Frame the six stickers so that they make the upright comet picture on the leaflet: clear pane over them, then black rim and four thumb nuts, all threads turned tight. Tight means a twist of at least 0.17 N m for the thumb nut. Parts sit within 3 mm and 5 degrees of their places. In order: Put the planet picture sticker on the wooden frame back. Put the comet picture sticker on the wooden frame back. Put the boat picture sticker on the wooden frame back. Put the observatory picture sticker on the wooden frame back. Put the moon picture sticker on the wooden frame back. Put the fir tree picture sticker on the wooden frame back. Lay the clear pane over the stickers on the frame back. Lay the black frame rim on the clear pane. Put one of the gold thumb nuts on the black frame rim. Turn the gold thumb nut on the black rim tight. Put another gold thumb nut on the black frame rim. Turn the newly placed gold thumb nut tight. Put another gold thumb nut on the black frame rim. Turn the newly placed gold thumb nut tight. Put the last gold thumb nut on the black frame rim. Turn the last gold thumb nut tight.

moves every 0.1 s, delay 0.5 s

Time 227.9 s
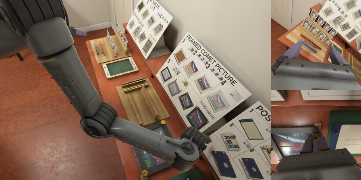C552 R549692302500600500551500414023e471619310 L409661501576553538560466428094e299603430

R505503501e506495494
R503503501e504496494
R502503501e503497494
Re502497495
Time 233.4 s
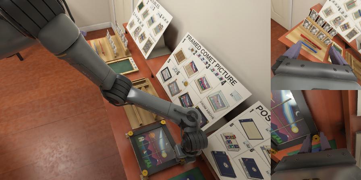C552 R552697303500600501599500517031e483618342 L409661501576553538560466428094e299603430

R500500500500446500500
R501500500500447500500
R500500500500447500500
R500500500501447500500
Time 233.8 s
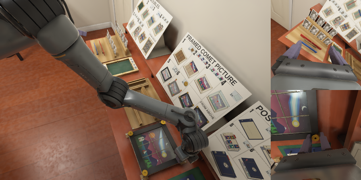C552 R552697303500600500585500553031e479620340 L409661501576553538560466428094e299603430

R500500500501447499500
R500500500500447499500
R500500500500446500500
R500500500500446500500
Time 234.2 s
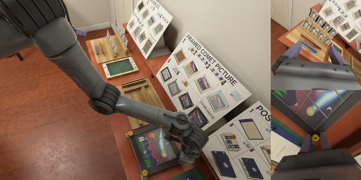C552 R552697303499600500508501600031e471623333 L409661501576553538560466428094e299603430

R501500499501447500500
R500500500501447500500
R500500500500447500500e500499492
R500500500500447500500
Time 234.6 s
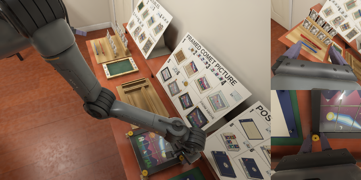C552 R552697303500600499432500573031e467624329 L409661501576553538560466428094e299603430

R501500501501446500500
R500500499501446500500
R500500499500447500500
R500500500500447500500
